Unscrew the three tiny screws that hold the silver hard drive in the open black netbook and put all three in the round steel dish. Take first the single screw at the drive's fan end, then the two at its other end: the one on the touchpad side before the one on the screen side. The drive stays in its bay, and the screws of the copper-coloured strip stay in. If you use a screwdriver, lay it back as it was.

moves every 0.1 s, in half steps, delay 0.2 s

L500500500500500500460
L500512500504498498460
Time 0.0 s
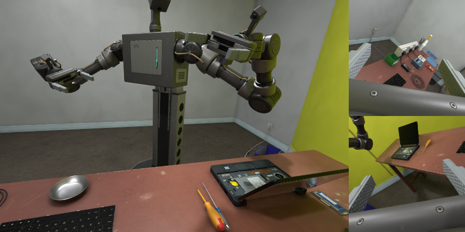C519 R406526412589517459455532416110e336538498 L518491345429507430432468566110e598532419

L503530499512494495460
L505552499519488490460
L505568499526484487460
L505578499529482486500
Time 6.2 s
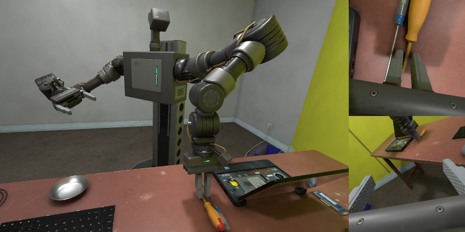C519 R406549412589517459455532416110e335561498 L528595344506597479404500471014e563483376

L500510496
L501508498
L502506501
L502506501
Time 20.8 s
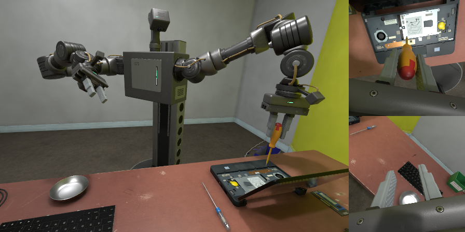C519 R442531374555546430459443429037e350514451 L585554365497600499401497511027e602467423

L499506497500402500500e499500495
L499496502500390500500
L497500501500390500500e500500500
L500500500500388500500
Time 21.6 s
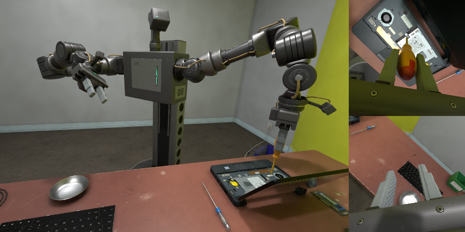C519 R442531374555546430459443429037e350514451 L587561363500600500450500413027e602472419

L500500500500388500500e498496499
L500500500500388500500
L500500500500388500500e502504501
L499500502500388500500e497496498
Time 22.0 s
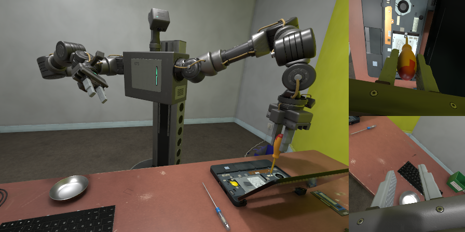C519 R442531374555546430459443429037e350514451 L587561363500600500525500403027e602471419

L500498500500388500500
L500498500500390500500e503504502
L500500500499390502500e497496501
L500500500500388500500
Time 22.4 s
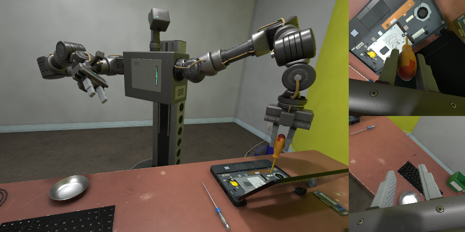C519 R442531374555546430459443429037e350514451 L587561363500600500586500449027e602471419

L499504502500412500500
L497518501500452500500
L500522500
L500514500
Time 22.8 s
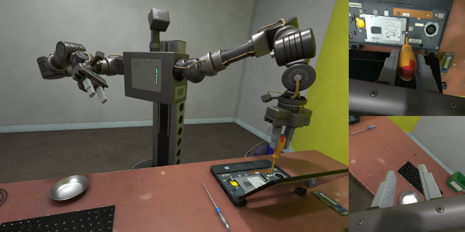C519 R442531374555546430459443429037e350514451 L587562363500600500598500519027e602472419

hold
hold
hold
hold
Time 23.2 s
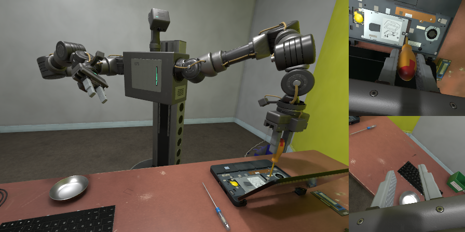C519 R442531374555546430459443429037e350514451 L587565363500600500597500525027e603474418

L499506502
L498514503
L498514503
L499510502
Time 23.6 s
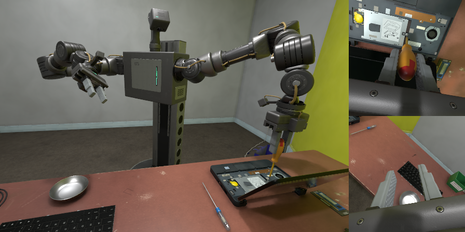C519 R442531374555546430459443429037e350514451 L587565363500600500597500525027e603474418

L500504500
hold
hold
L501500498
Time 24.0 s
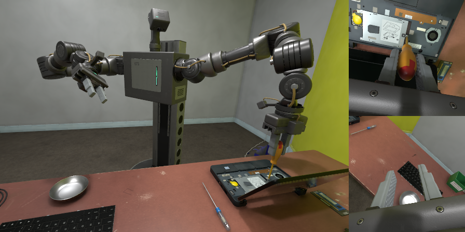C519 R442531374555546430459443429037e350514451 L586567363500600500597500525027e603475418

hold
hold
L499500497
hold
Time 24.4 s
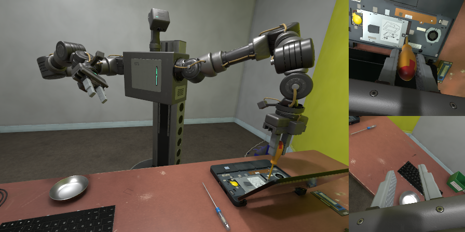C519 R442531374555546430459443429037e350514451 L587567363500600500597500525027e603476418

hold
L501500498
hold
hold
hold
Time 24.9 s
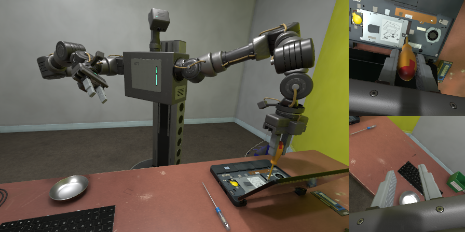C519 R442531374555546430459443429037e350514451 L587567363500600501597500525027e603476418

L499500502
L498500503498508499500
L499500502499544502500
L500500500500584500500
L500500500500608500500e485474494
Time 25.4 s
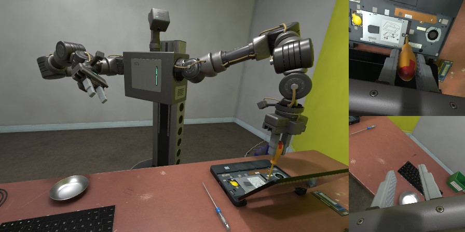C519 R442531374555546430459443429037e350514451 L586567363500600500598500520027e603475418

L500500500500614500500
L500500500500616500500
L500500500500616500500
L500500500500614500500
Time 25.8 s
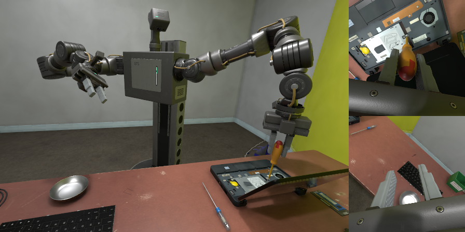C519 R442531374555546430459443429037e350514451 L586567363500600500586500449027e601471418

L500500500498616499500
L501500498498616499500
L501500498498614499500
L501500498499614497500
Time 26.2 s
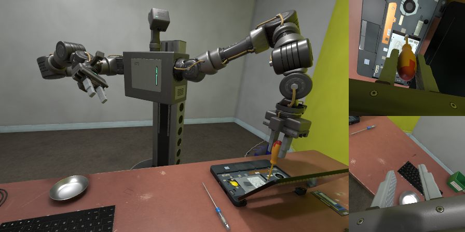C519 R442531374555546430459443429037e350514451 L586567363499600500524500403027e599467417

L499500497498614499500e477472492
L498500499498616499500
L498500499498616499500
L500500500498616499500
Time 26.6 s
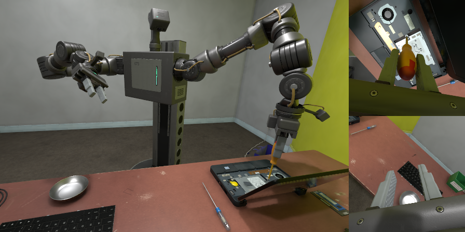C519 R442531374555546430459443429037e350514451 L586567363500600501448501415027e595463415

L501500498497614501500
L500500500497614501500
L498500499498616499500
L498500499500616500500
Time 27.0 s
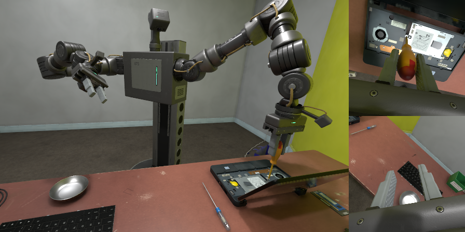C519 R442531374555546430459443429037e350514451 L586567363500600501402500478027e591458413

L500500500500614500500
L500500500499614502500
L500500500499614502500e475482491
L500500500500616500500
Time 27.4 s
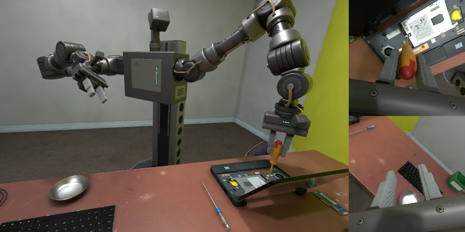C519 R442531374555546430459443429037e350514451 L586567363501600501416500555027e586455411

L500500500500616500500
L500500500500614500500
L502500501499608502500
L502500501499570502500
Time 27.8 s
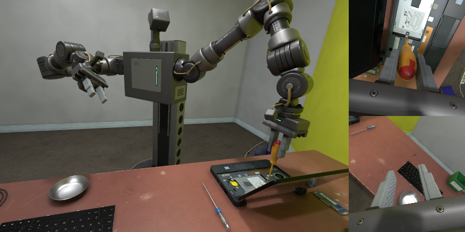C519 R442531374555546430459443429037e350514451 L586567363500600501481500598027e581452409

L500500500498530499500
hold
hold
L501500498
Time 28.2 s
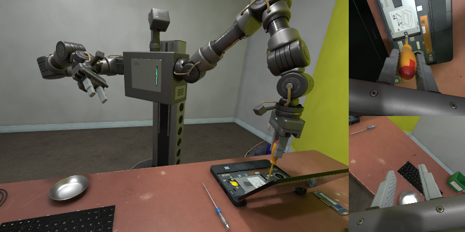C519 R442531374555546430459443429037e350514451 L586567364500600500522500597027e578450408

hold
hold
L501500498
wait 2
L501504498
L501508498498492499500
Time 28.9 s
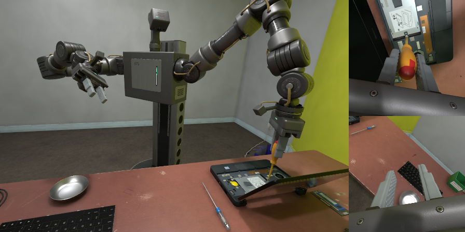C519 R442531374555546430459443429037e350514451 L586567363500600500522500598027e578450408

L501508498498454499500
L501508498498412499500
L501508498499388502500
L501508498499380502500
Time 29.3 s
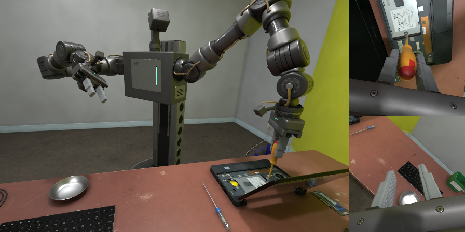C519 R442531374555546430459443429037e350514451 L586567363500600500511500599027e579451408

L501508498498380499500e525518509
L498508499498380499500e523518508
L499508497498380499500e526520510
L501508498499380502500e528522511
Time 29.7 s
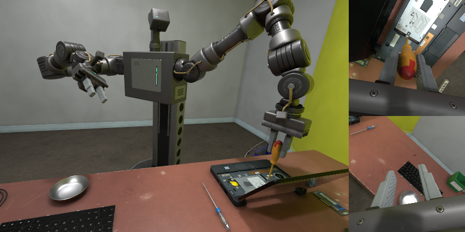C519 R442531374555546430459443429037e350514451 L586567363500600500437500578027e584453410

L501508498499380502500
L501508498499380502500
L498508499500378500500
L498508499500380500500
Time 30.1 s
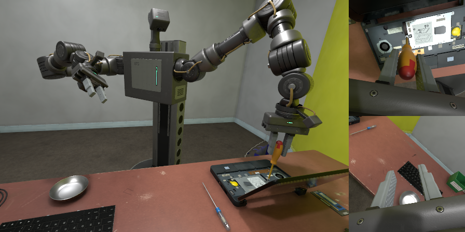C519 R442531374555546430459443429037e350514451 L586567363500600500400500507027e588457412

L498508499500380500500
L500508500499380502500
L500508500499378502500
L500508500499380502500
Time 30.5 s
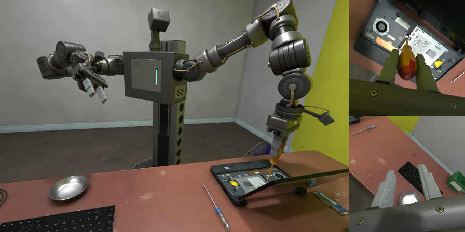C519 R442531374555546430459443429037e350514451 L586567363501600501426501432027e593461414

L499508497499380502500
L499508497499378502500e518524505
L499508497497380501500
L498508499498380499500
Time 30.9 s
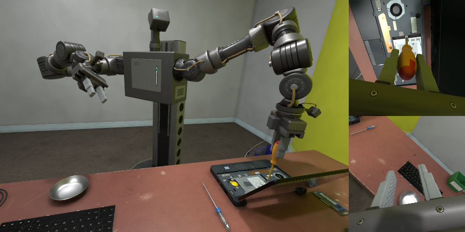C519 R442531374555546430459443429037e350514451 L587567363500600501500501400027e597466416

L498508499498380499500
L501508498499380502500
L501508498499380502500
L500508500499380502500
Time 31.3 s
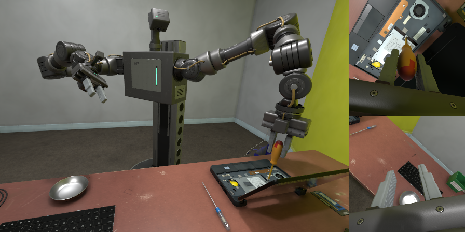C519 R442531374555546430459443429037e350514451 L587567363501600500573500432027e600470417

L498508499498380499500
L498508499498388499500
L498508499500426500500
hold
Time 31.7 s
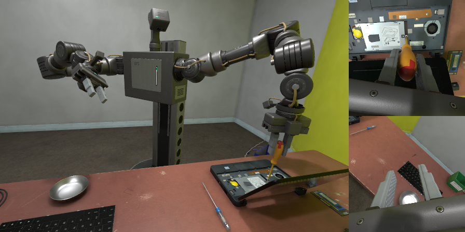C519 R442531374555546430459443429037e350514451 L587567363500600500600500508027e603475418

L500508500499492502500
hold
hold
hold
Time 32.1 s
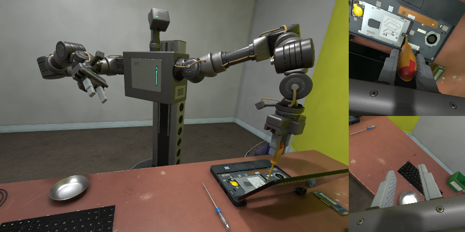C519 R442531374555546430459443429037e350514451 L587567363500600500592500539027e604477418

hold
hold
L500504500
L500500500502508501500
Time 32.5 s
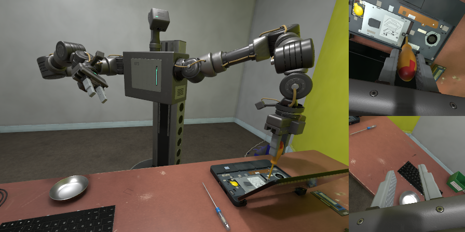C519 R442531374555546430459443429037e350514451 L587567363500600499592500540027e604477418

L500500500502546501500
L500500500500588500500e489478496
L500500500500612500500
L500500500498618499500
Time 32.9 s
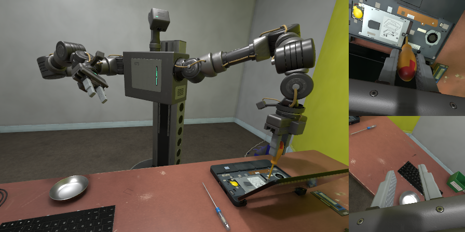C519 R442531374555546430459443429037e350514451 L587567363500600500596500529027e604476418

L500500500501618498500
L500500500501618498500
L501500498499620497500
L501500498498620499500
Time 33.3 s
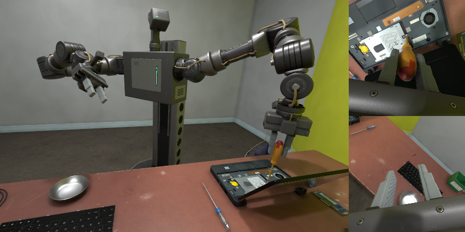C519 R442531374555546430459443429037e350514451 L587567363499600500588501452027e601472418

L503500499498618499500
L503500499498618499500e479472493
L501500498498618499500
L501500498498618499500
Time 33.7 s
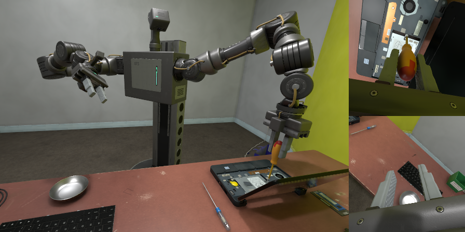C519 R442531374555546430459443429037e350514451 L586567363499600501524501403027e599468416

L499500497498618499500
L500500500497618498500
L500500500498618499500
L500500500498618499500
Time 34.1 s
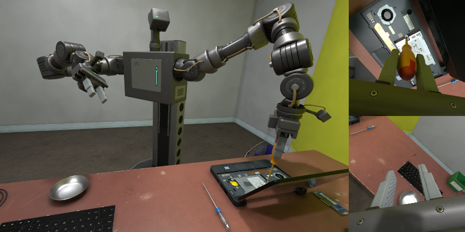C519 R442531374555546430459443429037e350514451 L587567363499600501446501416027e594463415

L500500500498618499500
L500500500498618499500
L500500500500620500500e473476487
L500500500500618500500
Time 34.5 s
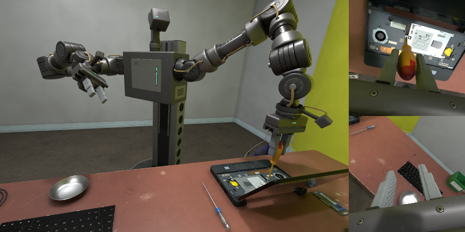C519 R442531374555546430459443429037e350514451 L586567363500600500402500482027e591458413

L502500501498618499500
L502500501498618499500
L503500499498618499500
L501500498498618499500
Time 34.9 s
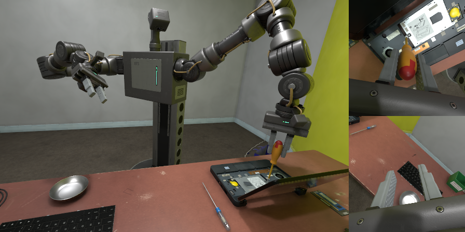C519 R442531374555546430459443429037e350514451 L586567363500600501420499560027e585454411

L501500498498618499500
L503500499498610499500
L503504499498574499500
L501506498498524499500
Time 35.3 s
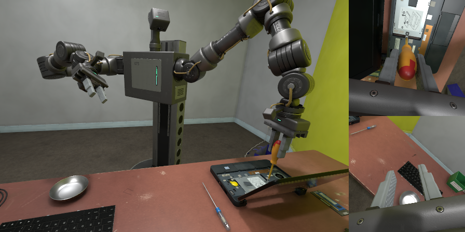C519 R442531374555546430459443429037e350514451 L586567363499600501489499599027e581451409

L501508498498460499500
L501508498498412499500e515510506
L501508498498386499500e522514510
L501508498498380499500
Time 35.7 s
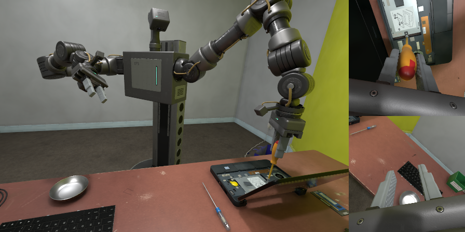C519 R442531374555546430459443429037e350514451 L586567363500600501512500599027e580451408

L501508498498378499500
L501508498498378499500
L499508497500378500500
L501508498499378502500
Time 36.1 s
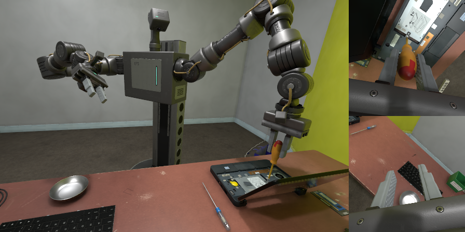C519 R442531374555546430459443429037e350514451 L586567363500600500438500578027e584453410

L501508498497378501500
L501508498498378499500
L499508497500378500500
L501508498500378500500
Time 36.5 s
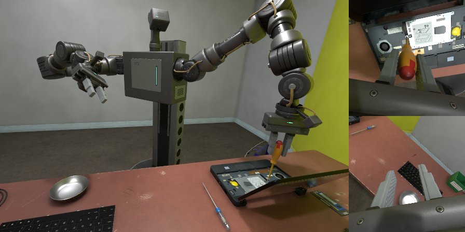C519 R442531374555546430459443429037e350514451 L586567363500600500400500507027e589457413

L501506498500378500500e521522507
L500506500499380502500
L500506500499380502500
L498508499499380502500
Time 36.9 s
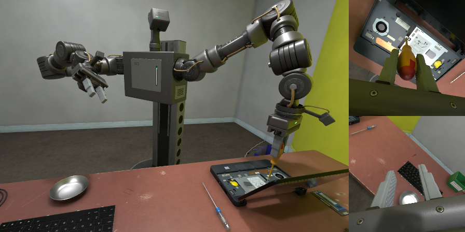C519 R442531374555546430459443429037e350514451 L587567363501600500427501432027e593461414

L498508499499380502500
L498508499499380502500
L498506499499380502500
L499508497499378502500e515524506
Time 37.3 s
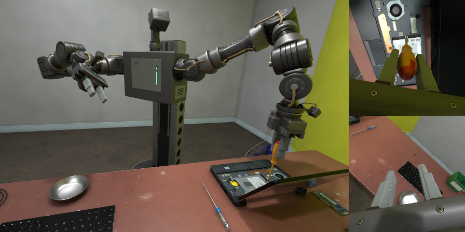C519 R442531374555546430459443429037e350514451 L587567363501600500500500400027e597466416

L499506497499380502500
L499506497498378499500
L498506499498380499500
L500506500498378499500
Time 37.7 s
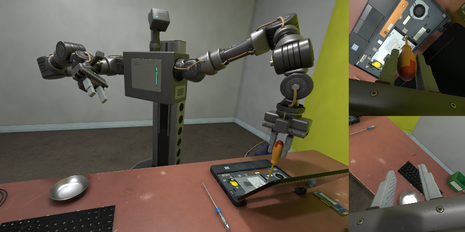C519 R442531374555546430459443429037e350514451 L587567363500600501573501432027e600470417

L500506500499380502500
L500506500499386502500
L498506499500424500500
L498506499500466500500
